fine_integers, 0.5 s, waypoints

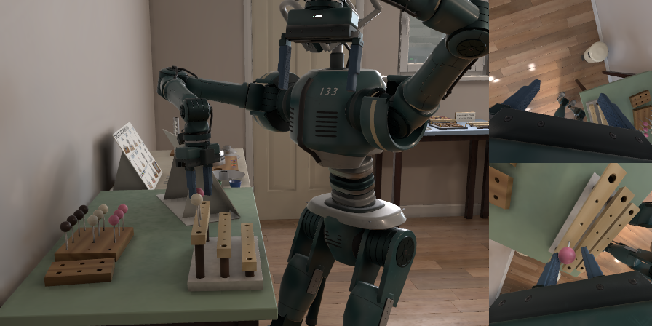R 394 -118 211, 0 6 -100, -99 -16 -1, 41. L 451 352 508, 20 8 -98, 42 -91 1, 110. Base. Camera 1102 1010 567, -59 -78 -21, -80 60 -2
39403,-11754,21074,-23576,20065,556,4051,45140,35170,50792,-30126,-6692,-3277,11000,0,0,0

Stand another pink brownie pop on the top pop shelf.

40657,-14402,28947,-23593,20164,507,4051,45133,35172,50791,-30127,-6691,-3277,11000,-22,2,-1
